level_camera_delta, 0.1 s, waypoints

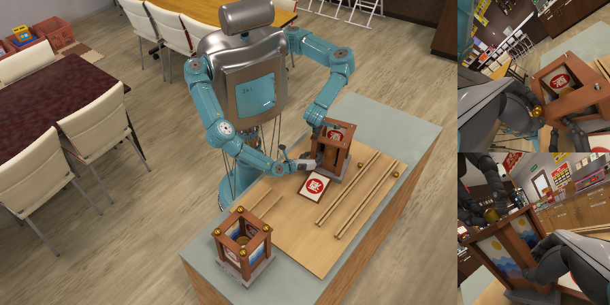R 269 1169 1055, 45 34 83, 88 1 -48, 18, tips 15 29 124, 21 62 125, 4 63 126. L 272 1045 1062, 0 100 0, -22 0 -98, 22, tips 15 -28 124, 24 -65 126, 6 -65 125. Base. Camera 2101, -7 73 68, 100 10 0

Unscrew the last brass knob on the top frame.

R500500501500500500485t503519494i499488496m500492497 L501500500501509500499t500500500i499500500m501498500 B500500500
